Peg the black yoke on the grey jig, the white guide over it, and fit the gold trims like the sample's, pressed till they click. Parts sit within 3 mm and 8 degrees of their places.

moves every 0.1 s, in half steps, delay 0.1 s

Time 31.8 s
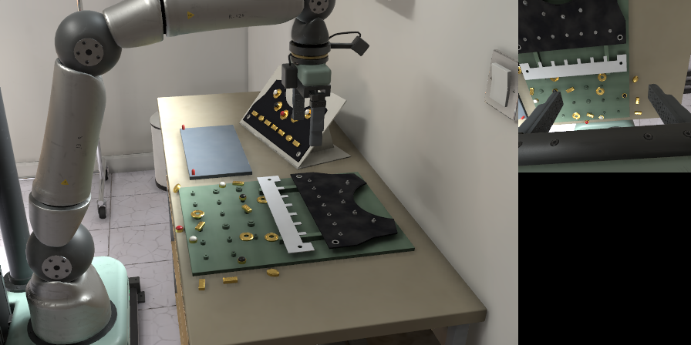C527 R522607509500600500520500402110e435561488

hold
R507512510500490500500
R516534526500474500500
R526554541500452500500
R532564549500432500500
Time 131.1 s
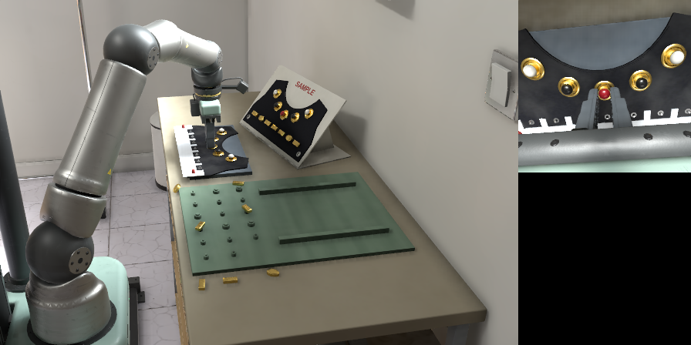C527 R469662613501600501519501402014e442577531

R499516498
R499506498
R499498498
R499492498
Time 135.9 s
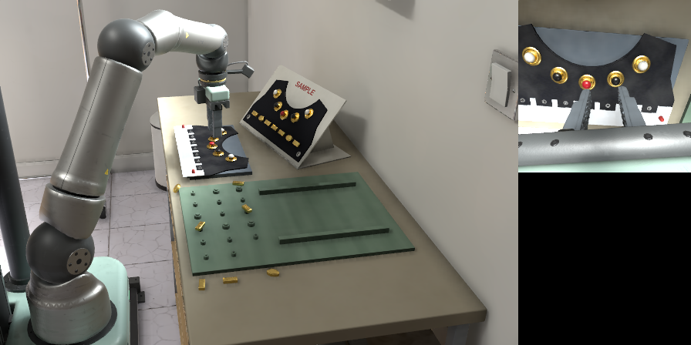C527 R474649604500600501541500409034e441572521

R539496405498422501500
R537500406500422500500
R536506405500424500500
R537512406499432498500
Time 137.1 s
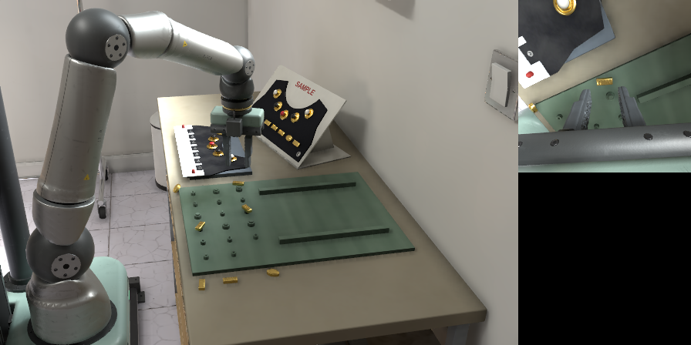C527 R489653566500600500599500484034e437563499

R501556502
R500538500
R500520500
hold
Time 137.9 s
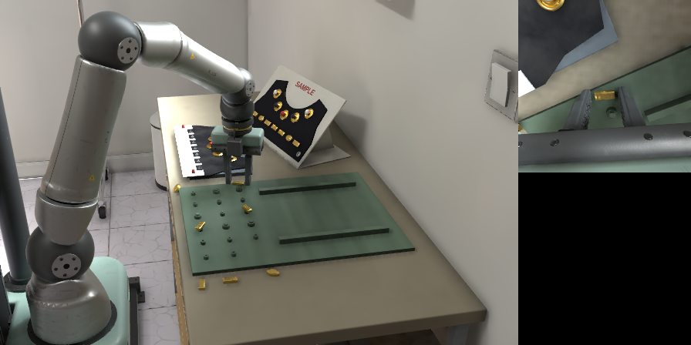C527 R489664566500600500599500484025e440565501

hold
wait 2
R499476503500502500500
R495452512500506500500
R479444542500518500500
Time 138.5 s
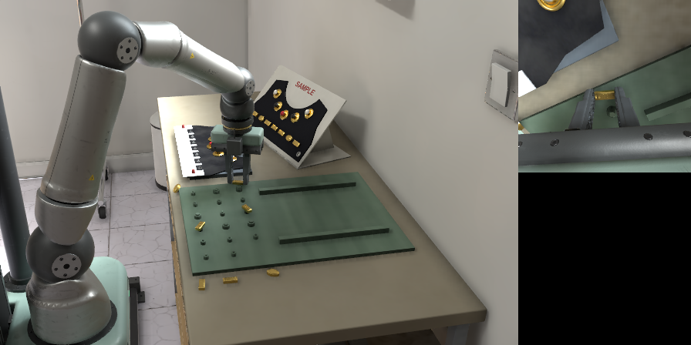C527 R489662566500600500599500484025e439564501

R465450575500530500500
R455468596500540500500
R452486602500548500500
R451496605500554500500
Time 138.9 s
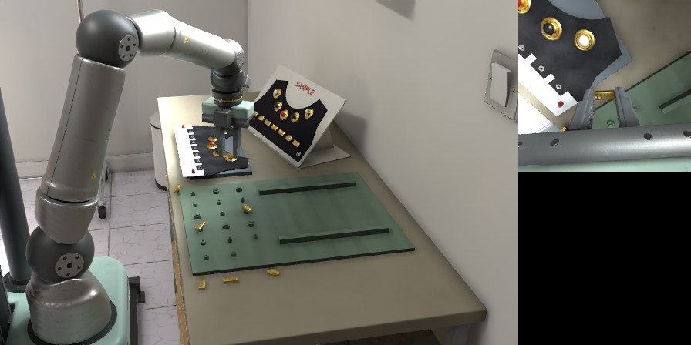C527 R480651583500600500591500459025e440567509

R451500605502556499500
R451502605502558499500
R449500606500558500500
R451500605500556500500
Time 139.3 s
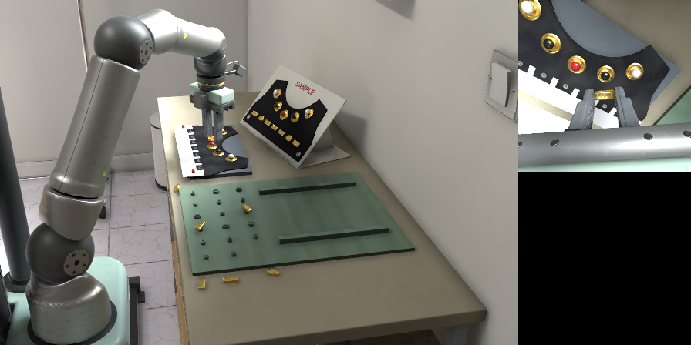C527 R471651604500600500569499428025e441572521

R450504603502554499500
R450508603503548501500
R453512599502542499500
R464522578500530500500
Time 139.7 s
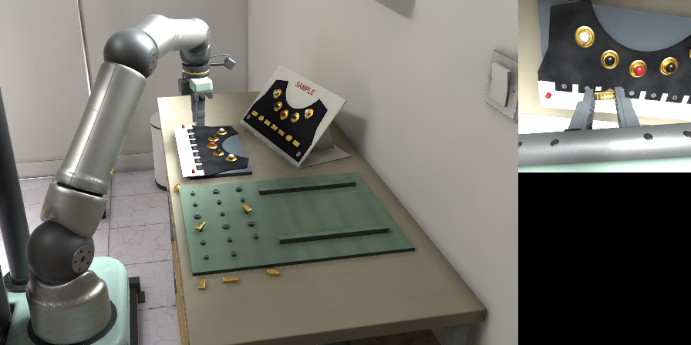C527 R459652630500600499532500405025e439586544

R475526551500518500500
R491516525502510499500
hold
hold
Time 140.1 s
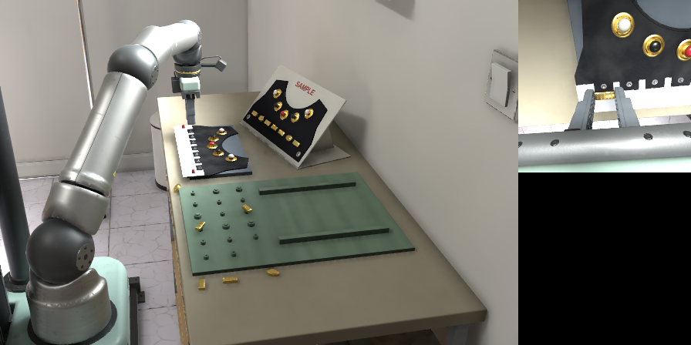C527 R454656639500600499520499402025e437592551

hold
R502516499
R502532499
R502530499
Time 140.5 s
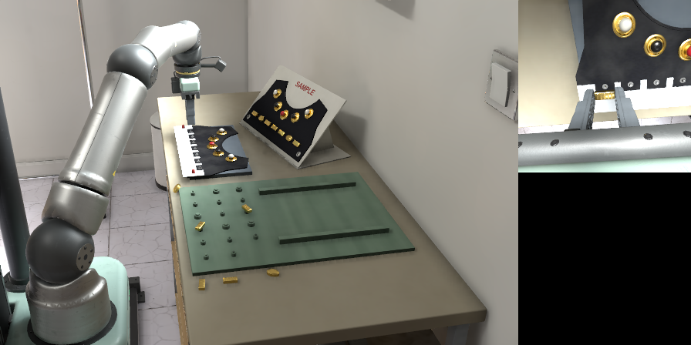C527 R454658639501600500520500402025e438592551

R499518498
R500514500
R500516500
R502516499
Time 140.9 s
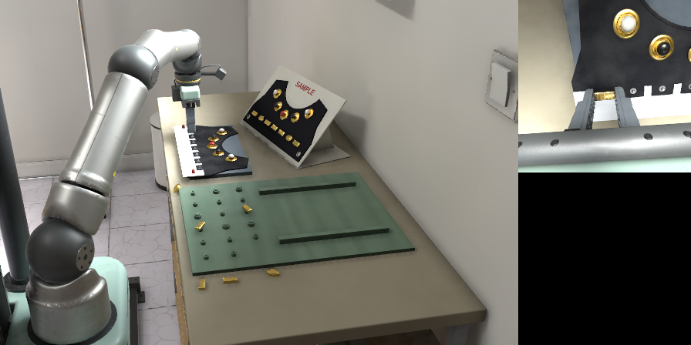C527 R454662639500600500520500402025e438592551

R502522499
R502528499498500501500
R502532499
hold
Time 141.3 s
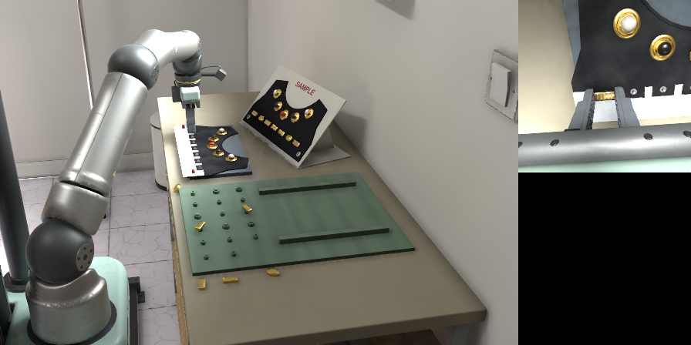C527 R454662639500600501520501402025e438592551

R502528499
R502518499
R502508499
R502500499
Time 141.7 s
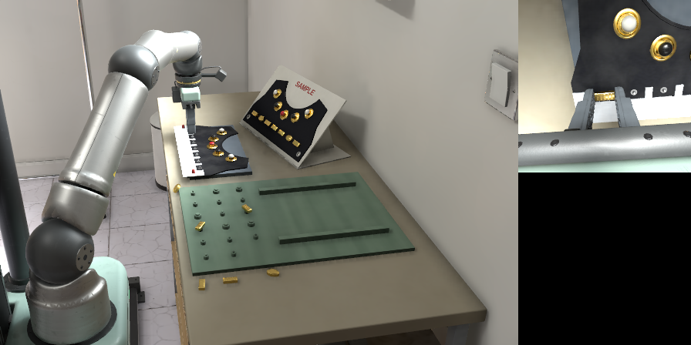C527 R454662639500600500520500402025e438592551

R502494499
hold
hold
hold
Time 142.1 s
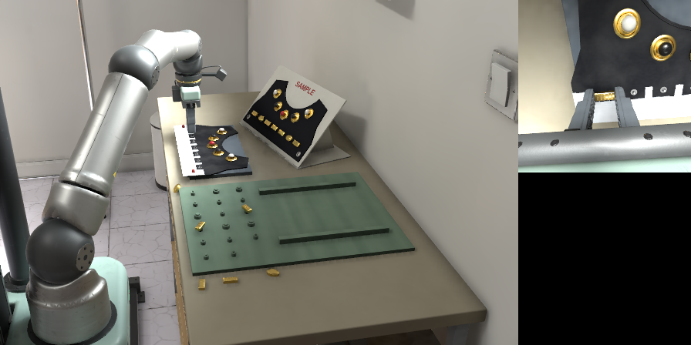C527 R454662639500600500520500402025e438592551

R503500501
R503504501499500498510
R503504501499500498504
R499498498
R499472494
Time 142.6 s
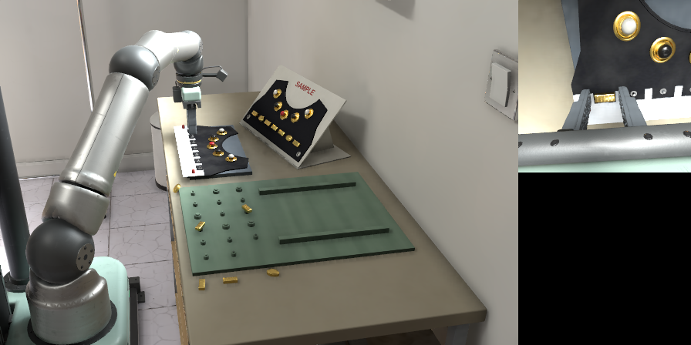C527 R455662639500600500520500402029e438592551

R503448485500498500503
R517444450500492500500
R530452414500488500500
R536468393500484500500
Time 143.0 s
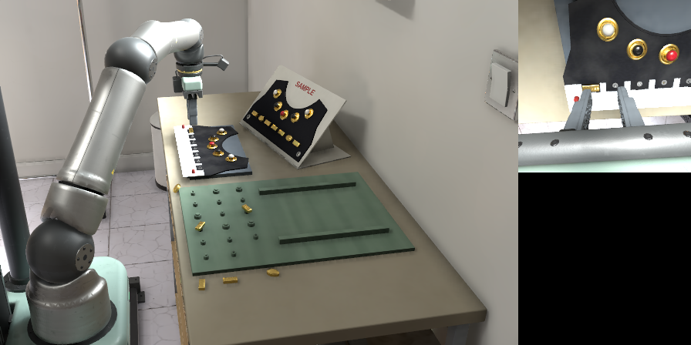C527 R458651628500600500525500403032e438583541

R538486387500482500500
R539496385500482500500
R537498386498480501500
R537500386498478501500
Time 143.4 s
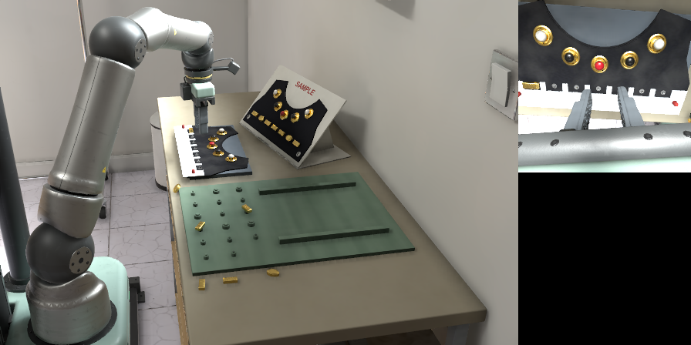C527 R466649603500600500538500408032e437570520

R538500387500478500500
R540500387500476500500
R539500385498476501500
R539500385498474501500
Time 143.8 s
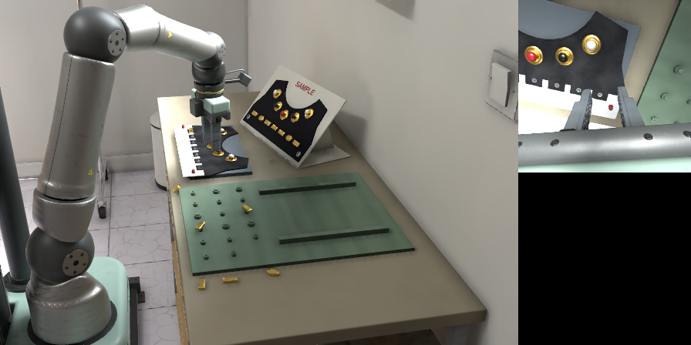C527 R474649581500600501553501415032e433564507

R538500387498474501500
R540500387497474499500
R539500385499474498500
R537500386500474500500
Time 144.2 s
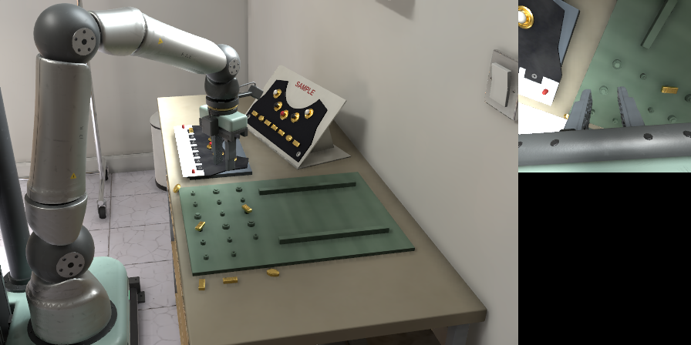C527 R482649556500600500568500427032e425560495

R537498386498474501500
R538498387498476501500
R539500385500476500500
R539502385499476498500
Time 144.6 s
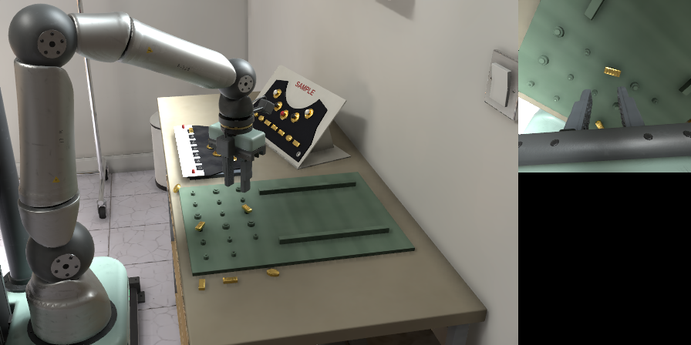C527 R492649527500600501582501443032e417559486

R540500387499478498500
R538500387498480501500
R537502386498480501500
R537506386499482498500
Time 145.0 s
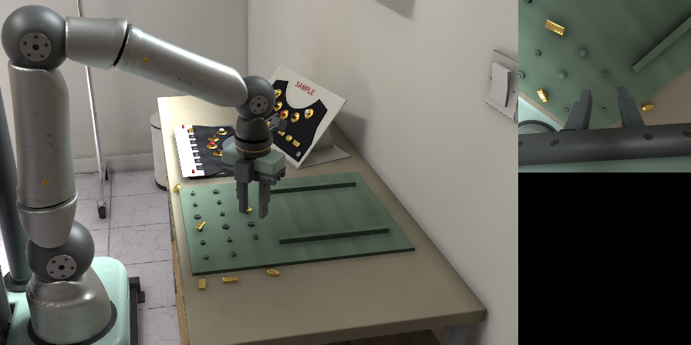C527 R500649502500600501590500457032e417559484

R538512392499484498500
R530520414498488501500
R520526442498494501500
R510518472
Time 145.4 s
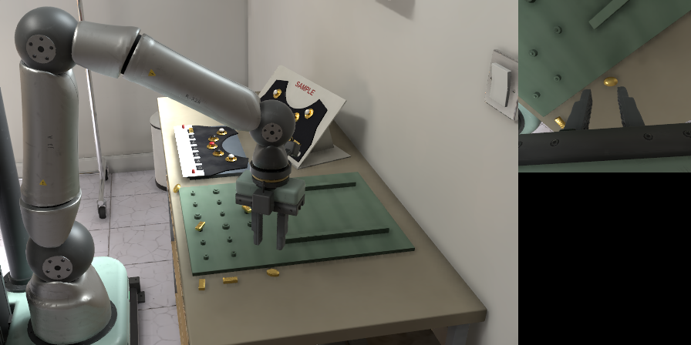C527 R506654483500600500594501465032e423559483

R503506492499498498500
hold
hold
R501530502500500500496
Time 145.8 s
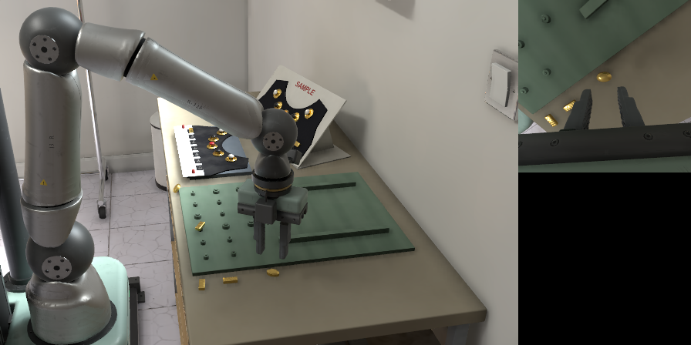C527 R507654481500600500594500466032e424559483

R500556500
R500556500
R500538500
R500520500
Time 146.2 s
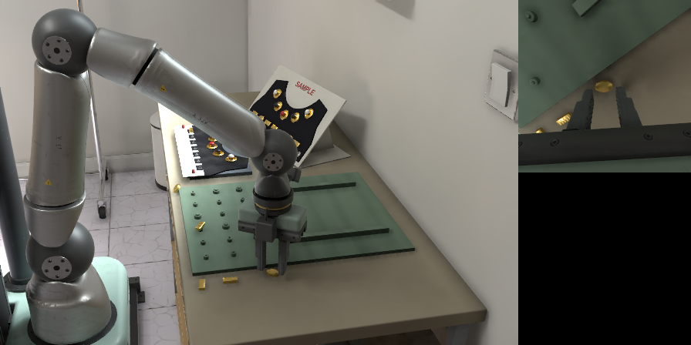C527 R507664481500600500594500466028e428560484

hold
hold
R500500500500500500472
hold
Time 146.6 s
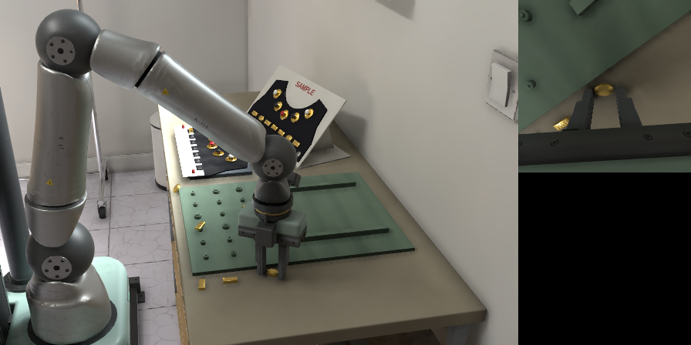C527 R507666481500600500594500466028e429560484

hold
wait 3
R499474503500502500500
R497450511500504500500
R483438541500508500500
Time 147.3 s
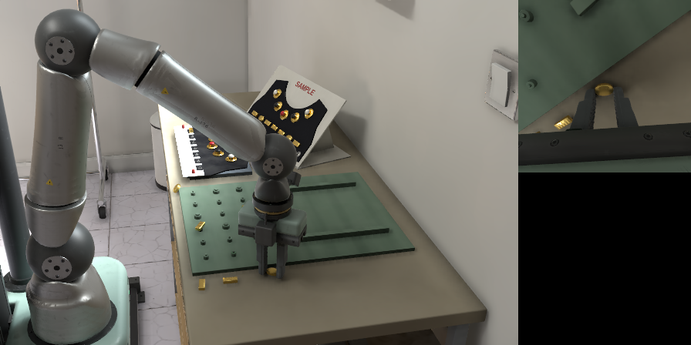C527 R507662482500600500594500465022e426560484

R470442572500516500500
R462460592500522500500
R459480603501524502500
R456492606501526502500
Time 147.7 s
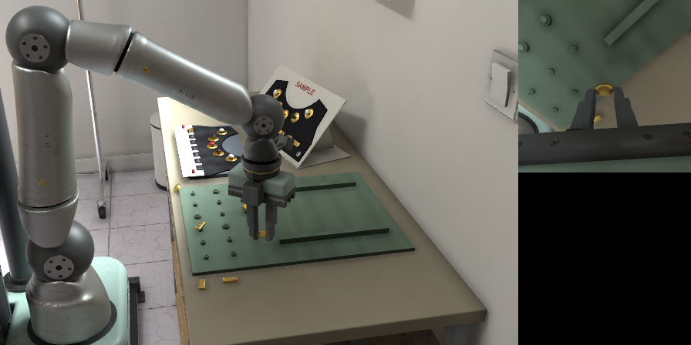C527 R500652498501600500588499453022e417559484

R455498607500530500500
R455500609500532500500
R455500609503532501500
R455500609503534501500
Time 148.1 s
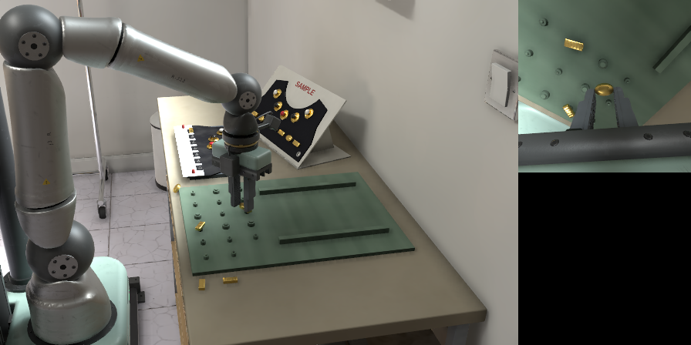C527 R490651522501600499575499434022e415559485

R457500608500536500500
R457502608500534500500
R455502609503534501500
R455500607503534501500
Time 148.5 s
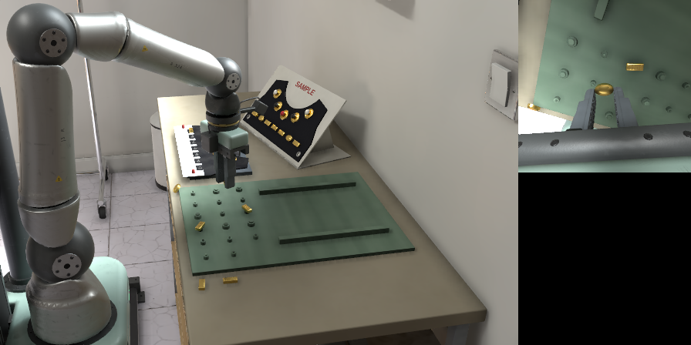C527 R480651547500600499556499417022e420559490

R457500608500532500500
R457502608500530500500
R457504608502528499500
R456506606502524499500
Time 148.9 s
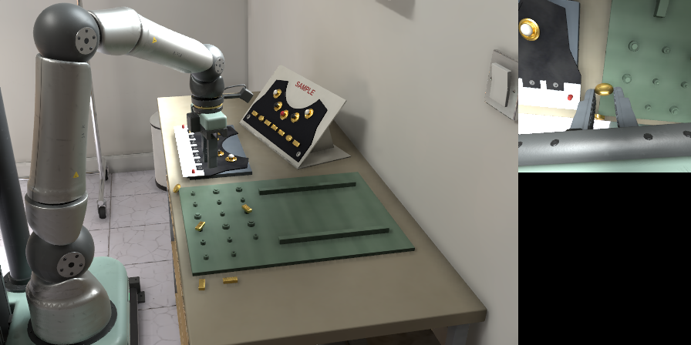C527 R471651571500600499535499406022e428561500

R456512602501522502500
R467520578501516502500
R479524551502510499500
R492516527
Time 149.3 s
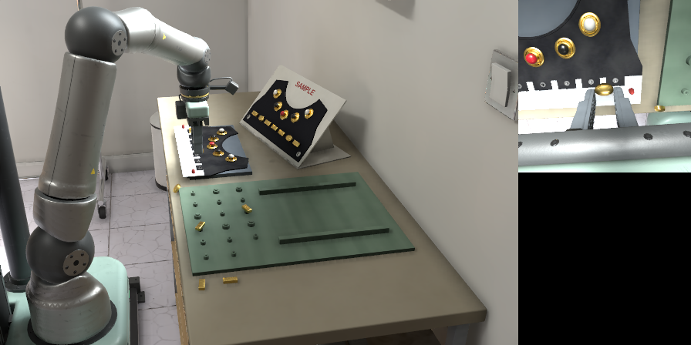C527 R462655590500600499521499402022e434566511

R497506508
hold
hold
R499516498
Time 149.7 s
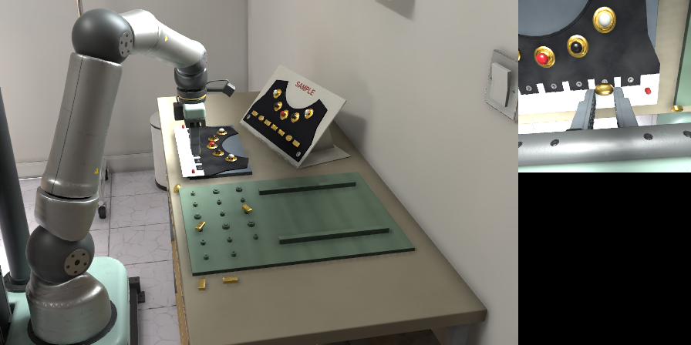C527 R462656592500600500520500402022e434566512

R499530498
R500528500
R500518500
R500514500
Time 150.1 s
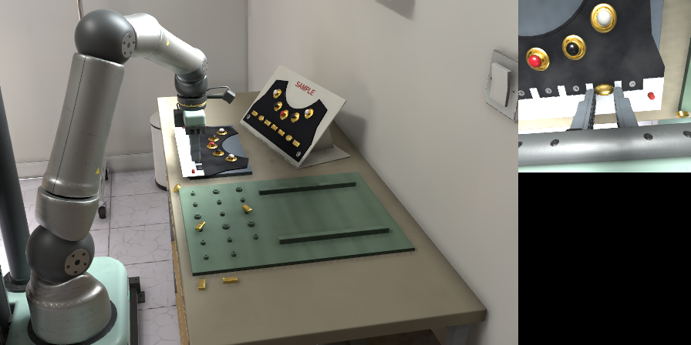C527 R462661592500600500520500402022e435567514

R500514500
R500518500
R500522500
R500528500
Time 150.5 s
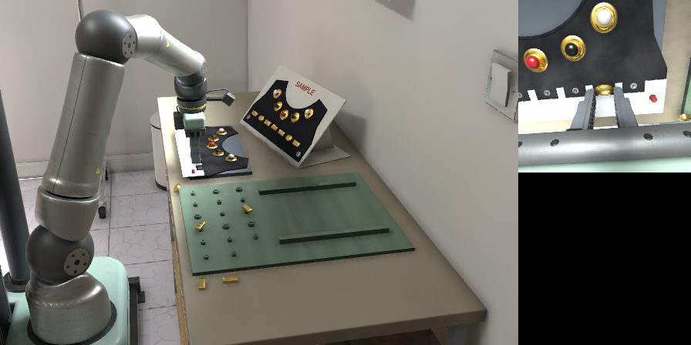C527 R462662592501600500520500402022e435567514

R500532500
hold
R500526500
R500518500
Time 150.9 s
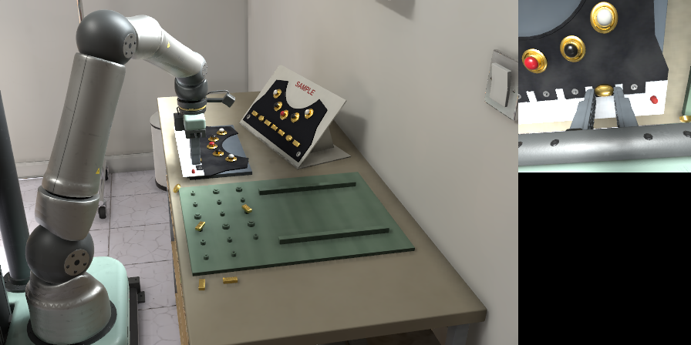C527 R462662592501600500520500402023e436567514

R500508500
R500500500
R500494500
R500492500
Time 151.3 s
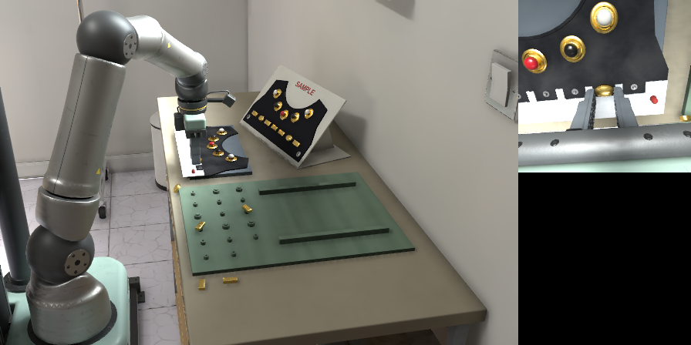C527 R462662592500600500520500402022e436567514

hold
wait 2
R500502500
R500506500500500500510
R500504500500500500504
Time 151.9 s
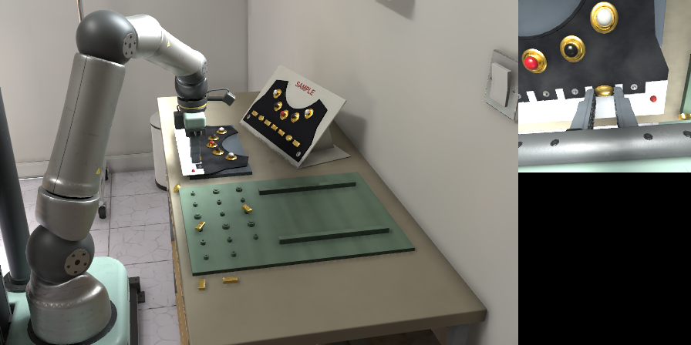C527 R462662592500600500520499402022e435567514

R500498500
R501474497
R506448490500498500507
R520434465502492499500
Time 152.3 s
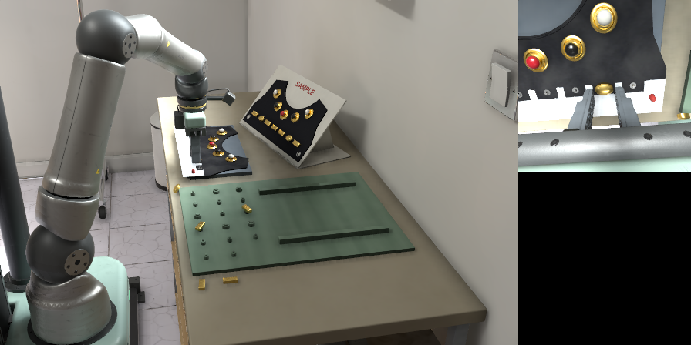C527 R462660592500600499520499402026e435566513

R536434439501488502500
R549452416500484500500
R555476406500480500500
R555490399498478501500
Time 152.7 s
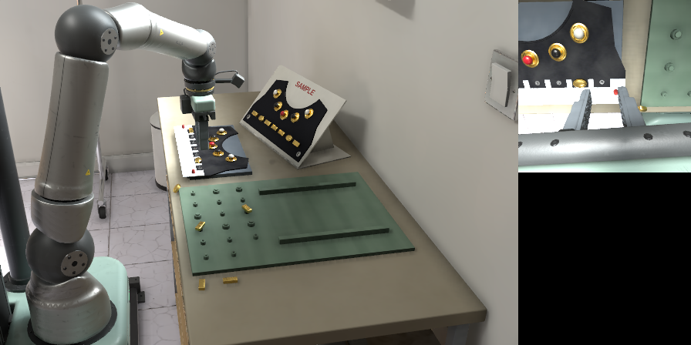C527 R469647580500600500528500404033e429562502

R557498398498478501500
R560502399500478500500
R560502399500478500500
R557506398497480499500
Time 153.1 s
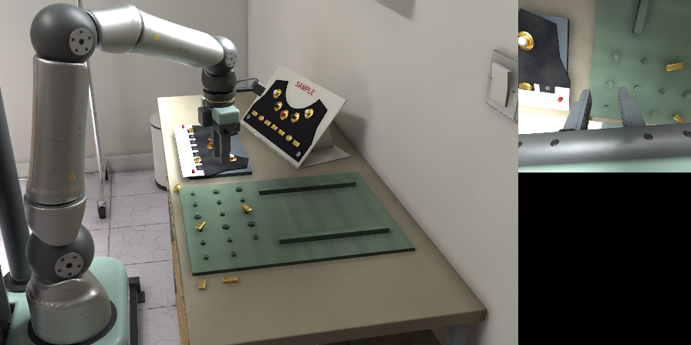C527 R483646554500600501546501411033e423560492

R554512404497484499500
R542520426500488500500
R529524451500492500500
R512518476
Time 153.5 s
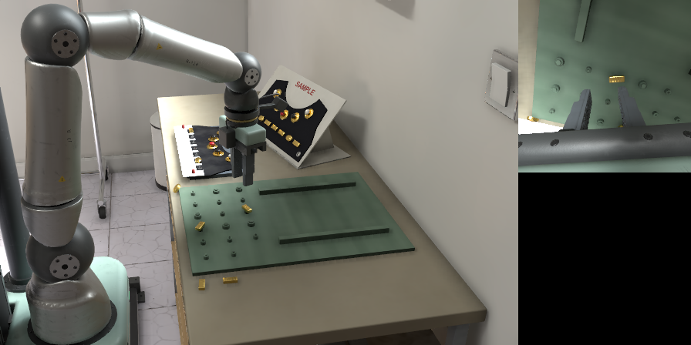C527 R493649536500600501556501417033e423559489

R505506493
hold
hold
R498530501500506500500
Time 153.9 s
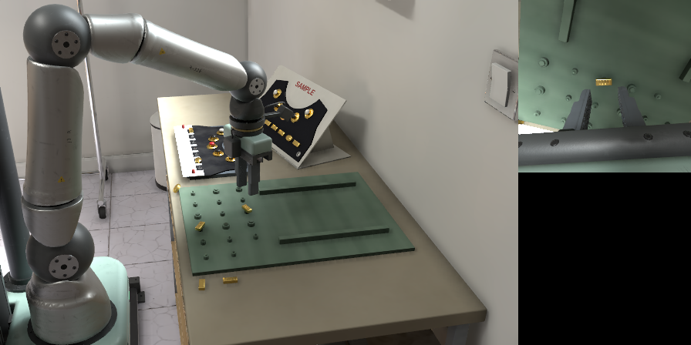C527 R495651534500600500556500417033e423559489

R498556501500512500500
R501556502
R500538500
R500520500
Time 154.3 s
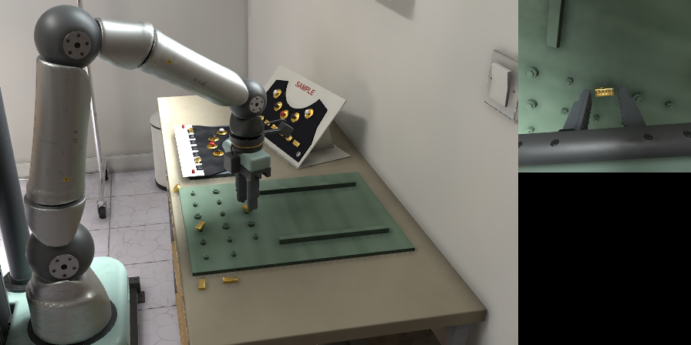C527 R495660534500600500552500414033e427560491

hold
hold
R500500500500500500466
hold
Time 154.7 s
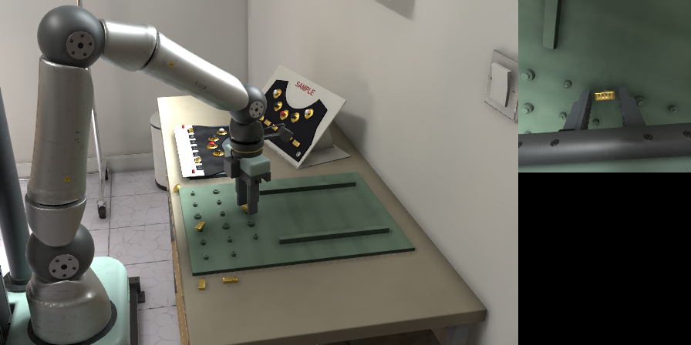C527 R495662534500600500552500414025e428560491

R500500500
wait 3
R497476504
R494454514500502500500
R479452547500506500500
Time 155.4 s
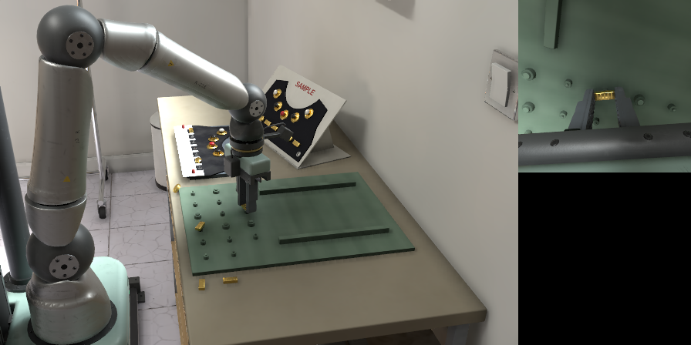C527 R494660534500600500552500414025e427560491

R467460580500508500500
R459476598500508500500
R455490605500510500500
R454498606500512500500
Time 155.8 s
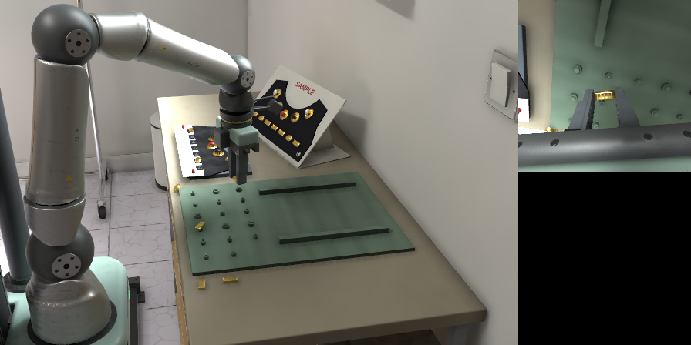C527 R487651553500600500546500411025e427561495

R454498606502514499500
R456500606502514499500
R455502605501514502500
R454502606501514502500
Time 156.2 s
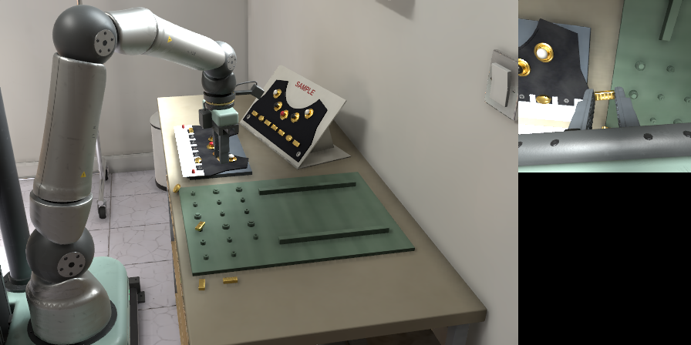C527 R477651576500600500537500407025e433564505

R454500606502514499500
R454500606502514499500
R456502606500514500500
R457508604500512500500
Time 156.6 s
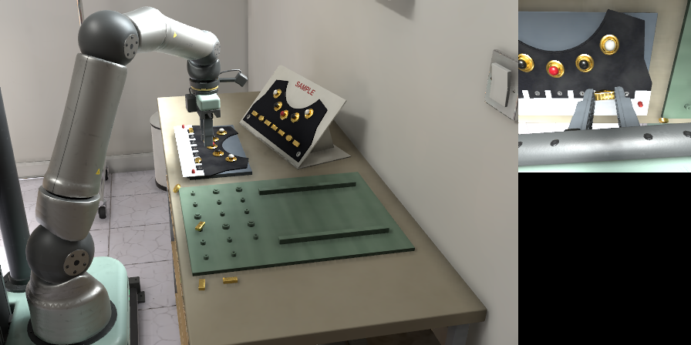C527 R468651597500600500528500404025e437568515

R459514598502510499500
R467520576502506499500
R477526551500504500500
R491516525
